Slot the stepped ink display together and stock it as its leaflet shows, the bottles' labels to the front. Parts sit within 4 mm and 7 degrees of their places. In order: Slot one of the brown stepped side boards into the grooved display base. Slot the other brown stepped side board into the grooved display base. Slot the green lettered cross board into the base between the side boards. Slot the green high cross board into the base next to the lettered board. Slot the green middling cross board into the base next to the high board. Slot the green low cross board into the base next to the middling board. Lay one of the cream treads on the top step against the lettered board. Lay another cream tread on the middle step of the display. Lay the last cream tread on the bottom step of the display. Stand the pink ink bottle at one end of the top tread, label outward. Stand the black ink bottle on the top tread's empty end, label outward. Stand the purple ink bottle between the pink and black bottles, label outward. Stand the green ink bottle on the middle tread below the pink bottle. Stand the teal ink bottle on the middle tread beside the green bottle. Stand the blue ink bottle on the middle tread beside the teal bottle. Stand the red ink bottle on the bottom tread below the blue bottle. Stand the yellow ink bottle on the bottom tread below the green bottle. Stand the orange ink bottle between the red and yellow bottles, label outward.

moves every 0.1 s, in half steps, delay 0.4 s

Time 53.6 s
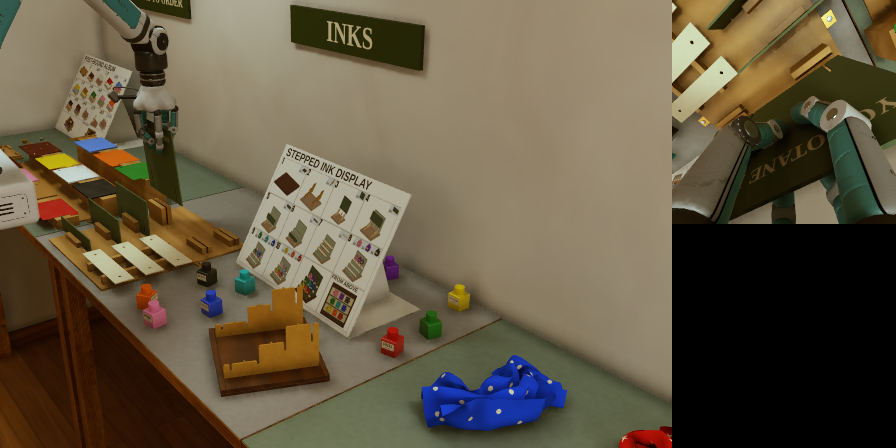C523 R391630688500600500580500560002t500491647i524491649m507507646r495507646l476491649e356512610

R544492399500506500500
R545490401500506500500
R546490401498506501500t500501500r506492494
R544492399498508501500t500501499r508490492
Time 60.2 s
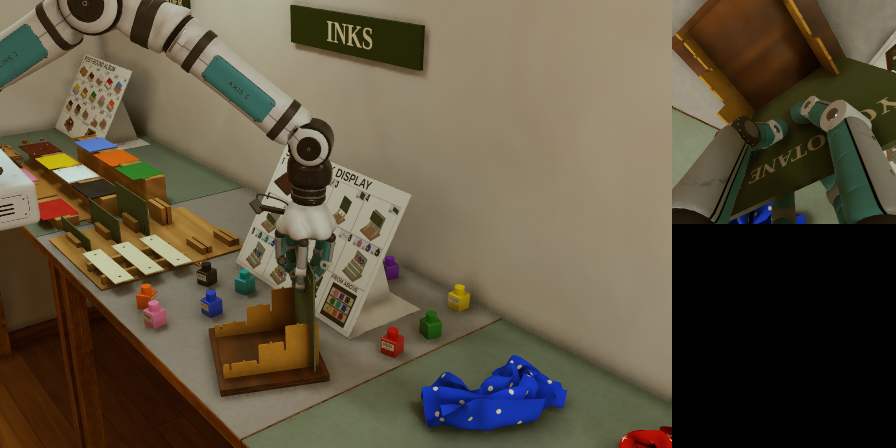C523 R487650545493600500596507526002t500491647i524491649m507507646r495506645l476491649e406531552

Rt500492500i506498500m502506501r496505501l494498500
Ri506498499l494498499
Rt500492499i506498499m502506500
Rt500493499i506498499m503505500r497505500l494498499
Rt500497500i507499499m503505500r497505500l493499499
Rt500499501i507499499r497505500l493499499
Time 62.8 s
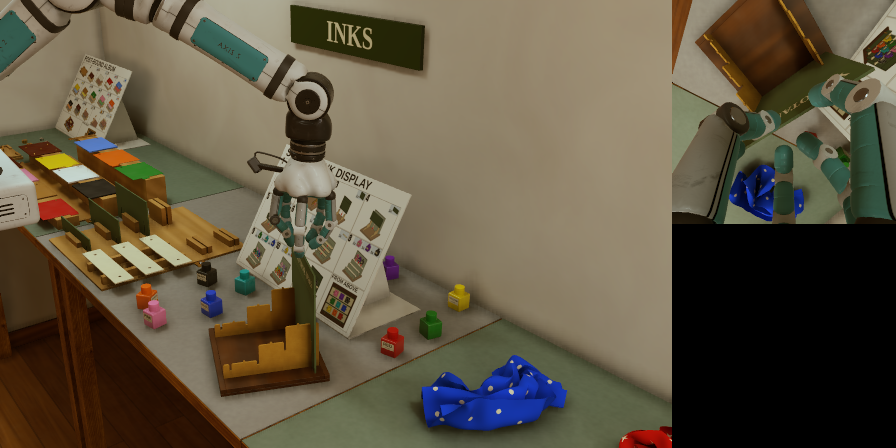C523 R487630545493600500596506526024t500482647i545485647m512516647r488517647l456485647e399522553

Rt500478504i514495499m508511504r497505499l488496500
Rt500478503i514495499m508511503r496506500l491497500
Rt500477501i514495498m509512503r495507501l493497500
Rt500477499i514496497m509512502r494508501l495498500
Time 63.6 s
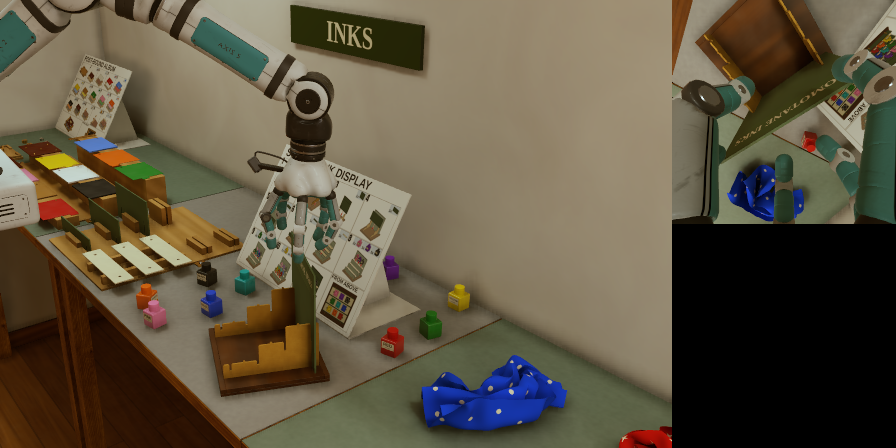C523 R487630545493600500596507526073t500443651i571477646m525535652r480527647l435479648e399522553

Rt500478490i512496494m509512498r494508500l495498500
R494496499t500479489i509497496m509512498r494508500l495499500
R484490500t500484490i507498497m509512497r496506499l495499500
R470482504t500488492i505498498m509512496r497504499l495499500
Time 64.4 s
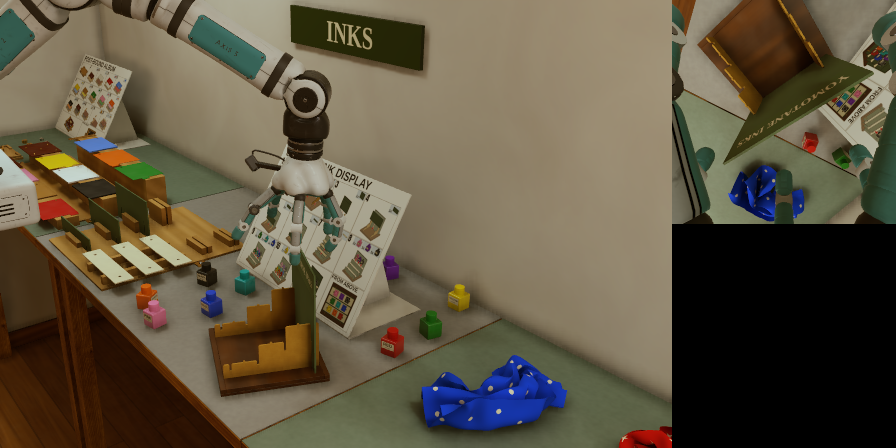C523 R485629545493600500596507526149t500388633i599468636m547564650r467545647l422475648e398521553

R419498571503484500500t500501499i504498497
R427510578502484499500t500502501i504498498
R432516581502482499500t500501501i504499498
R433518583503482500500i504499497
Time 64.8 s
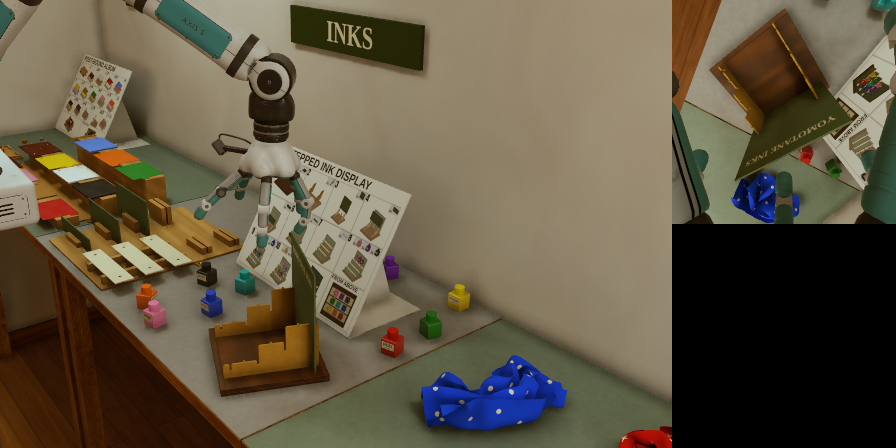C523 R469623551494600500595506530158t500380627i605466634m553572647r466547647l416473647e387510555

R433518583503482500500
R433518583502482499500
R433518583502482499500
R433518583502482499500
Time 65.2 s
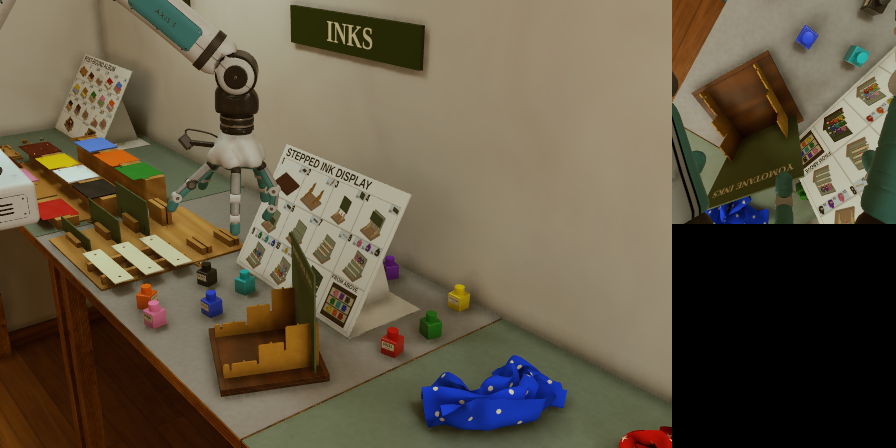C523 R453626568495600500591505542158t500381627i610464631m553573647r466547647l415472646e376503561

R432518581502482499500
R432518581503482500500
R435518582504482499500
R435518582503482497500
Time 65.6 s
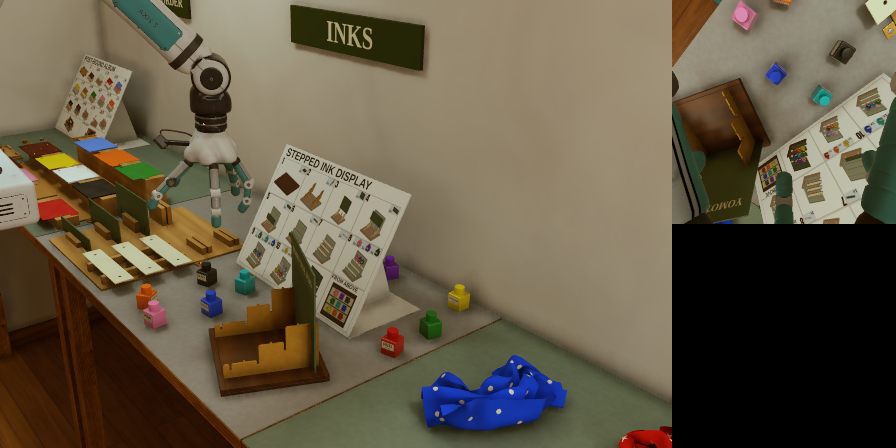C523 R439630587496600500584504554158t500381627i610464630m553573647r466547647l415472646e369500567

R434518580502482499500
R435518582503482500500
R435518582503482500500
R435518582502482499500
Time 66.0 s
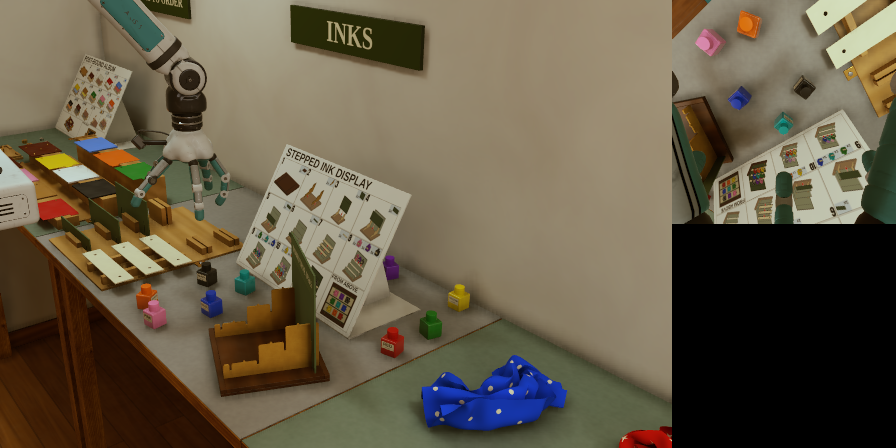C523 R425634605497600500576502565158t500381627i610464630m553573647r466547647l415472646e363499573

R435518582502482499500
R434518580503482500500
R435518582503482500500
R437518580502482499500
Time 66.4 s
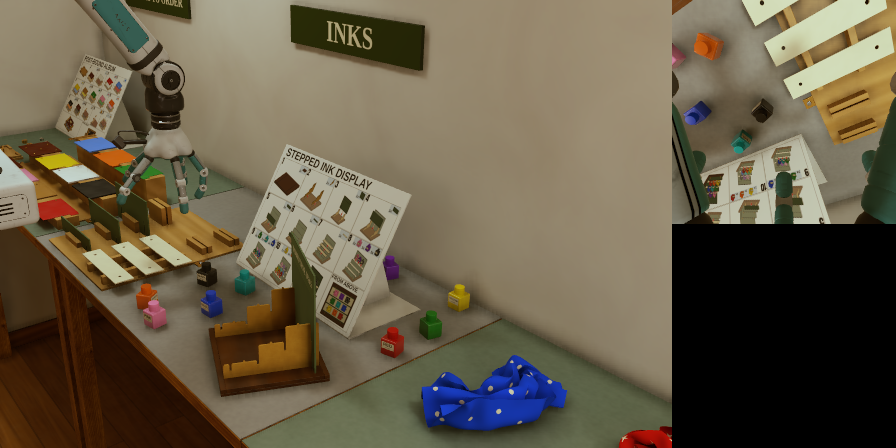C523 R410639624498600500566501575158t500381627i610464630m553573647r466547647l415472646e360499580

R437518580502482499500
R435518582502482499500
R435518582503482500500
R435518582503482500500
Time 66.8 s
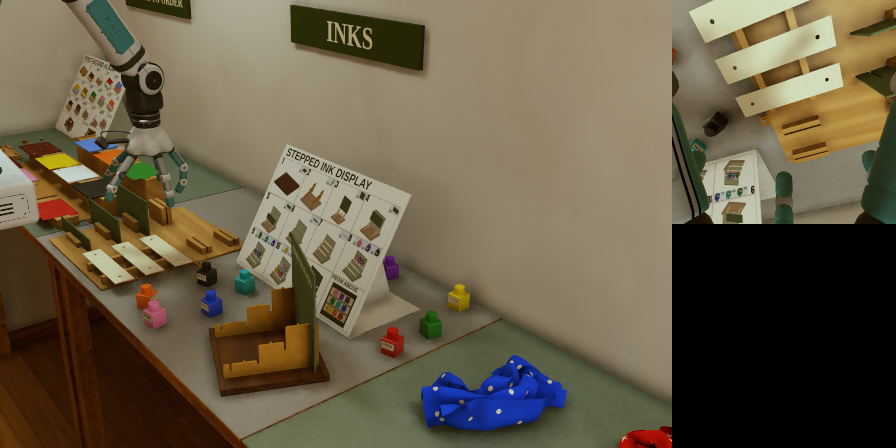C523 R396643642499600500556500583158t500381627i610464630m553573647r466547647l415472646e357501589

R437518580502482499500
R437518580502482499500
R438516576502484499500
R444514567502486499500
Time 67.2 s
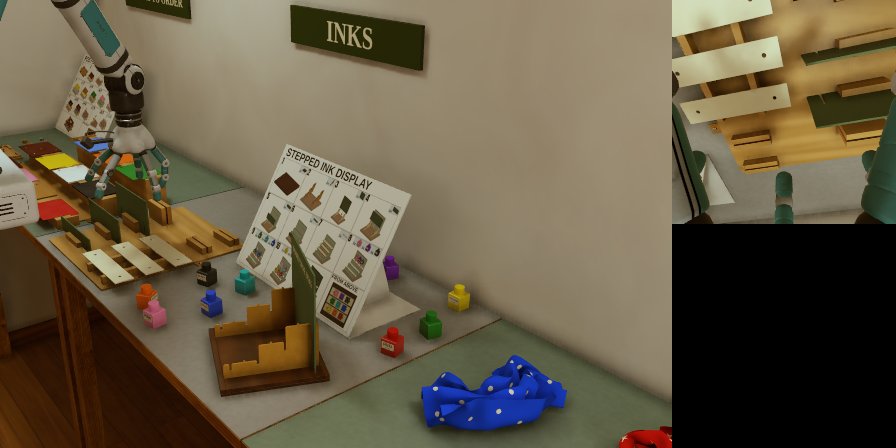C523 R381648660500600500544500590158t500382627i610464630m553573647r466547647l415472646e354505600

R460510549503488500500
R476506530503492500500
R489500512
R496498501
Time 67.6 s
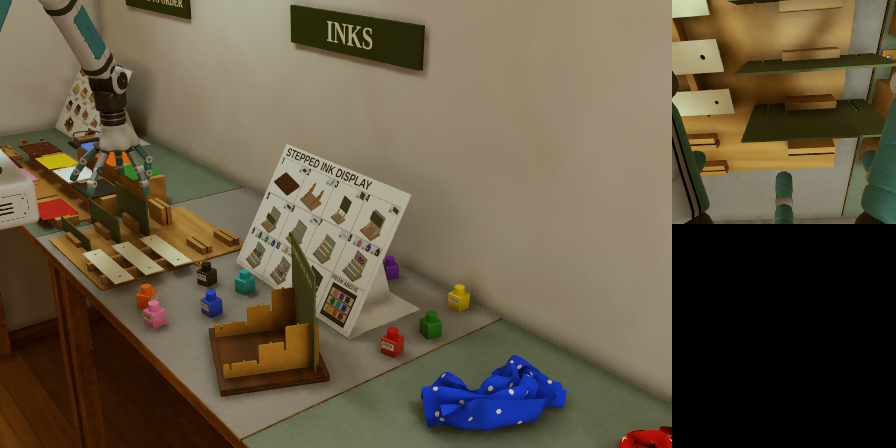C523 R369651676502600500533499594158t500382627i610464630m553573647r466547647l415472646e349511612

hold
hold
hold
hold
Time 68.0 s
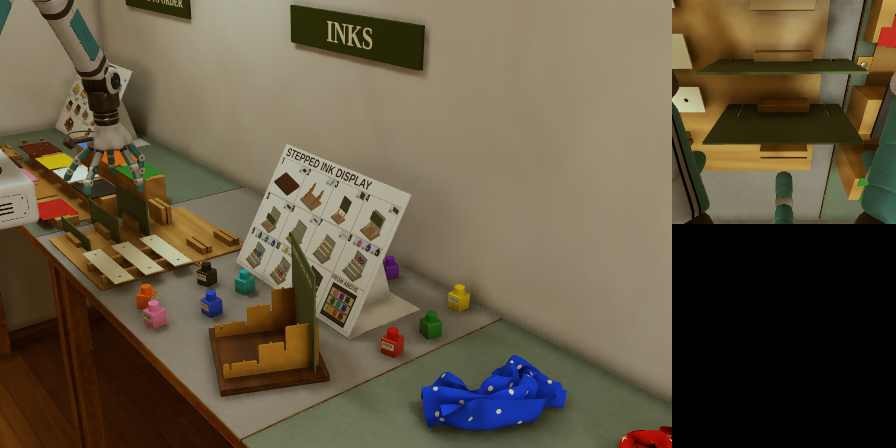C523 R363653684502600501527498596158t500382627i610464630m553573647r466547647l415472646e346514616

R501498494
R502498493
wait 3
R496512495
R494528492
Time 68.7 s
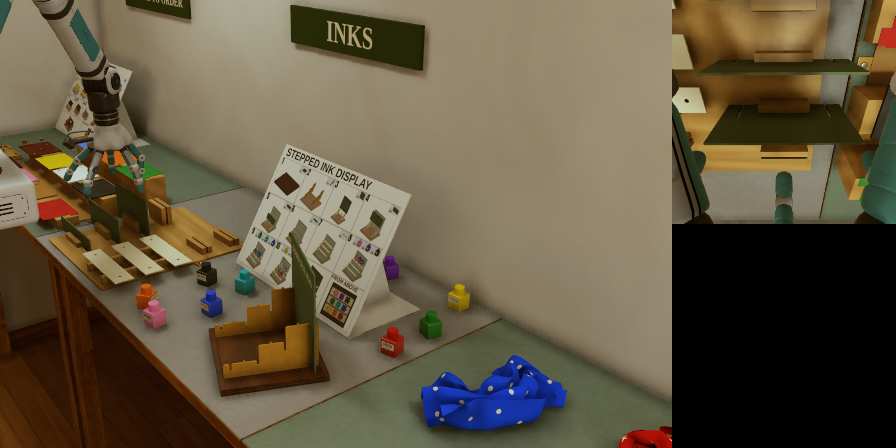C523 R363653684502600502527498596158t500381627i610464630m553573647r466547647l415472646e346514616

R495542494
R497548497
R503544500
R506530501
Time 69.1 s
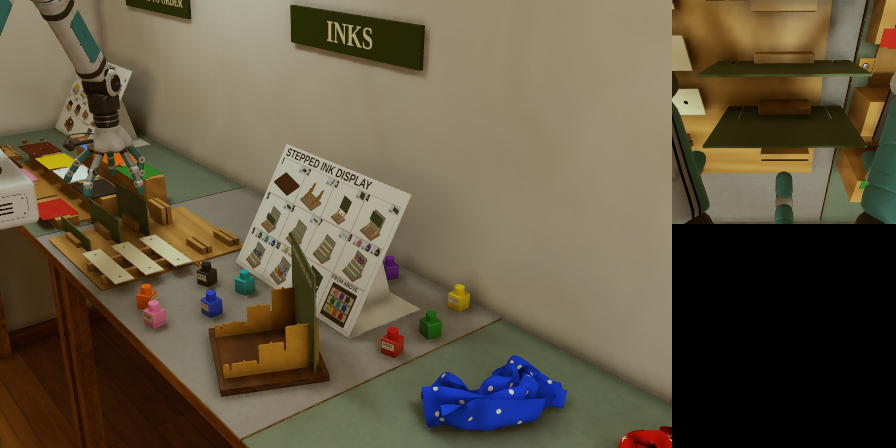C523 R363655683502600501527498596158t500382627i610464630m553573647r466547647l415472646e347515617

R504514499
hold
hold
Ri501500499r506491500
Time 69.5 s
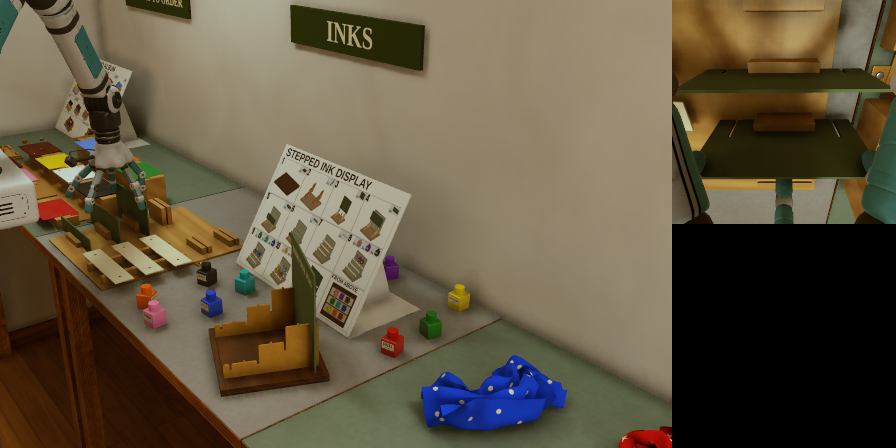C523 R363665683502600501527498596158t500382627i610464630m553573647r466547647l415472646e348520622

Rr506492501
Rr506492501
Rr506492500
Rr506492500
Rm499501499r505493499
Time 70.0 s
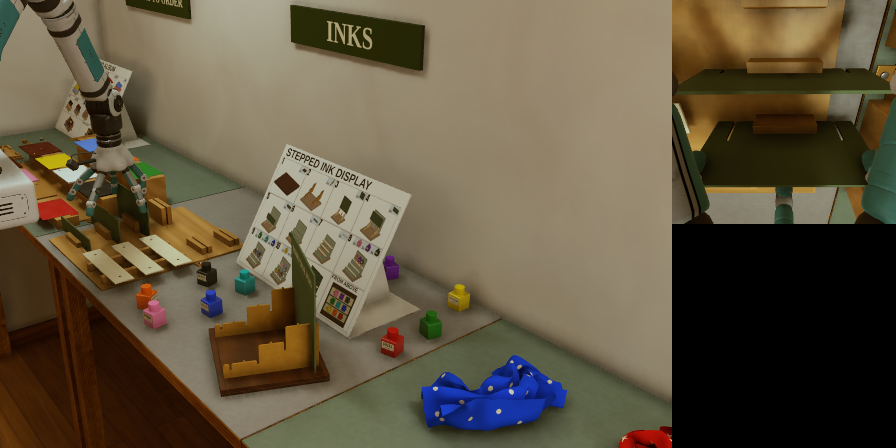C523 R363666683502600502527498596158t500382627i610464630m553572647r467545647l415472646e348521623

Rm499502499r507491499l499501501
Rr507490497l500502501
Rm498504499r508489496l500503501
Rm498506499l499504500
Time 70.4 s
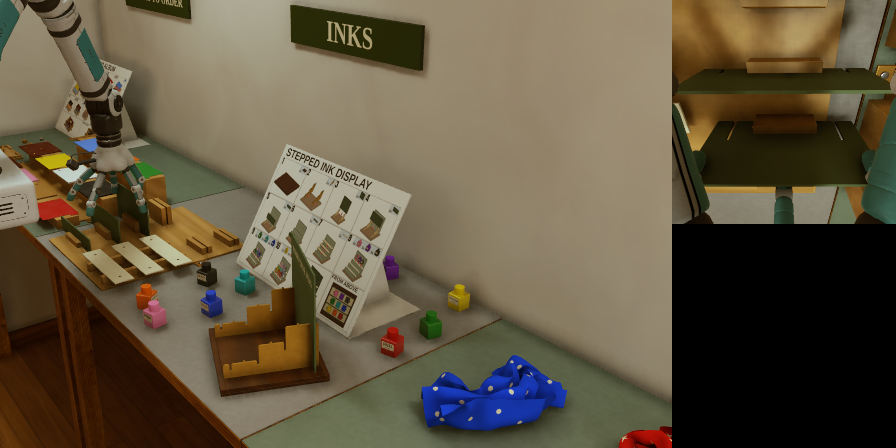C523 R363666684502600502527498596152t500381627i610464630m553572647r474536647l415472646e348521623

Rm497506499r508489496l498505500
Rm496506500l496506499
R499496498
R499486498
R499474498
R500462497
R500454497
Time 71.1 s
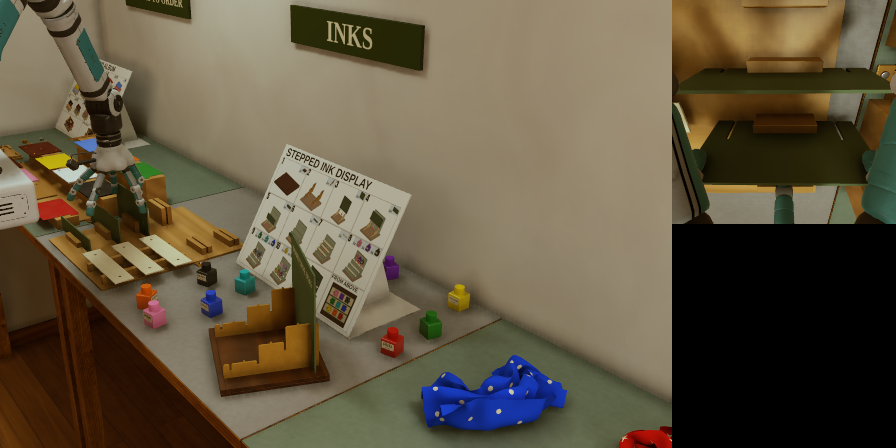C523 R363666684502600501527498596151t500381627i610464630m553572647r475534648l415471647e348521623

R500458497
R499468496
R499482496
hold
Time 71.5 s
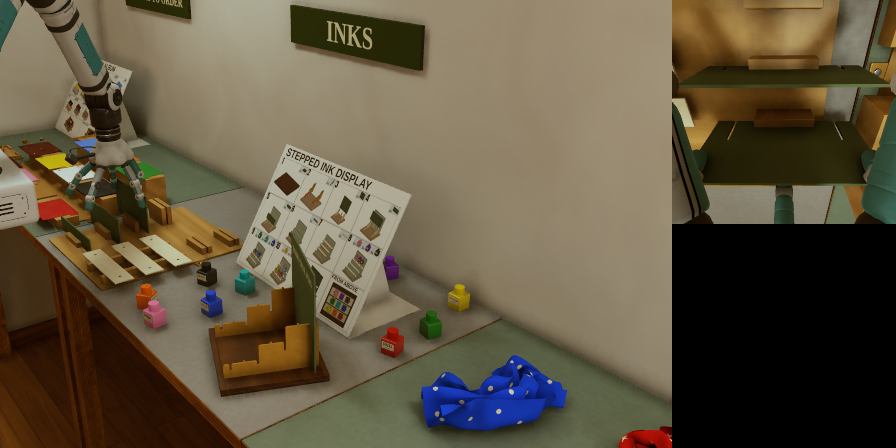C523 R363662684502600502527498596151t500381627i610464630m553572648r475535648l415472647e348519621

hold
R504486492
R512474483
R522472467500502500500
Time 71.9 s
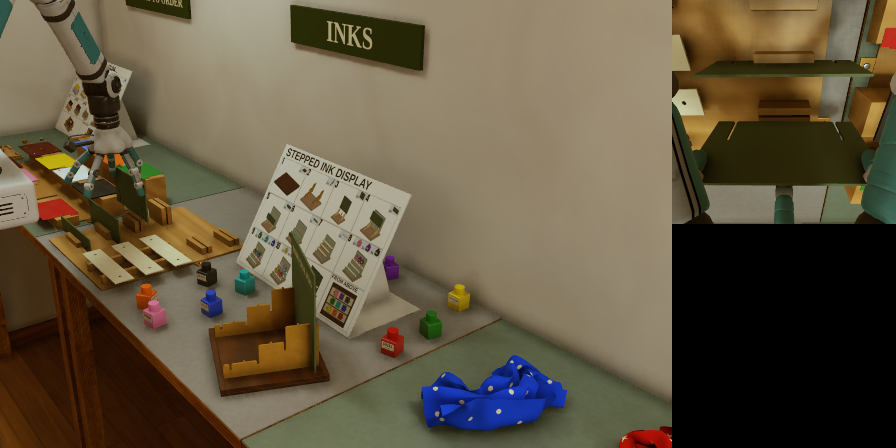C523 R363655684502600502527498596151t500381627i610464630m553573648r475535648l415472647e347515617

R532478451500504500500
R537484444500506500500
R537488441500506500500
R542490435500504500500
